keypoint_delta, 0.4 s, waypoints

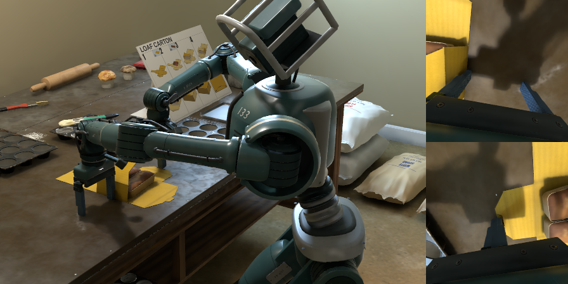R -154 832 1865, 4 100 7, -55 8 -83, 0. L -313 838 1616, -1 100 0, -55 0 -84, 104. Base. Camera 851, 0 38 93, 100 0 0

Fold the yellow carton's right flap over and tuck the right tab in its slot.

R497505496499499500499499500 L501496502497500495502500503 B500500500
